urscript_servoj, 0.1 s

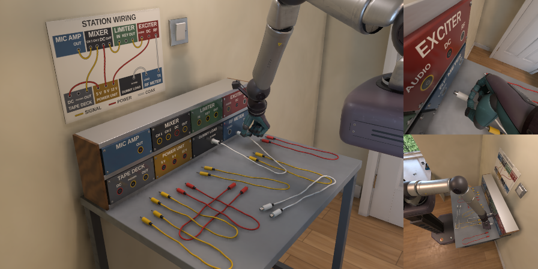R joints 17 77 -5 76 114 -12 -34, 611 -229 33, 34 27 -90, -1 -96 -30, 0, tips 17 38 106, 19 52 108, 7 45 63, -10 43 55, -22 42 50. Torso joints 849. Base. Camera -76 785 594, 61 -68 -41, -76 -65 -3
servoj([0.3041, 1.3504, -0.0797, 1.3278, 1.9922, -0.2040, -0.5990])
rq_move(255)
set_thumb([0.017, 0.038, 0.106])
set_index([0.019, 0.052, 0.108])
set_middle([0.007, 0.045, 0.063])
set_ring([-0.010, 0.043, 0.055])
set_little([-0.022, 0.042, 0.050])
set_torso([0.849])
set_base([0.000, 0.000, 0.0000])

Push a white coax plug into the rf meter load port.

servoj([0.3456, 1.3730, -0.0051, 1.2768, 1.9989, -0.2523, -0.6598])
set_thumb([0.020, 0.056, 0.095])
set_index([0.022, 0.036, 0.096])
set_middle([0.007, 0.045, 0.062])
set_little([-0.021, 0.041, 0.051])
set_base([0.000, 0.000, 0.0004])
